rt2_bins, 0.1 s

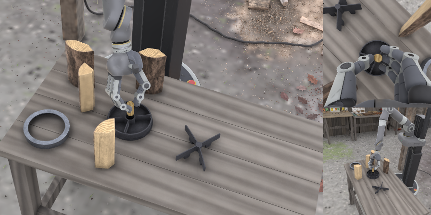R 547 321 98, 25 42 -87, 86 -52 0, 20, tips 0 -20 175, 30 17 176, 0 23 178, -30 17 176. Camera 1458 968 1369, -57 -33 -75, -58 81 8

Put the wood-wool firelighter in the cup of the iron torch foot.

0 127 129 126 126 123 128 247 128 128 128 128 128 128 128 128 128 128 128 128
